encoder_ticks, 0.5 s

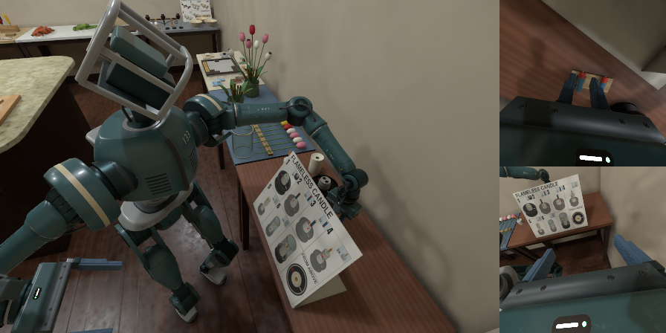R joints -38 54 75 139 -58 76 -26, 288 -298 335, 56 68 -47, 78 -63 2, 110. L joints 97 44 -122 69 -69 66 -89, 542 338 64, -3 -8 -100, -96 29 1, 27. Torso joints 398. Base. Camera 591 -271 817, -44 59 -68, 80 60 1
1617,2658,2904,3630,1392,2907,1751,110,3146,2552,654,2838,1259,2800,1039,27,398,0,0,2048

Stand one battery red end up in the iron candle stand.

1617,2658,2904,3630,1392,2907,1750,110,3094,2536,656,2819,1247,2753,1037,27,398,0,0,2048
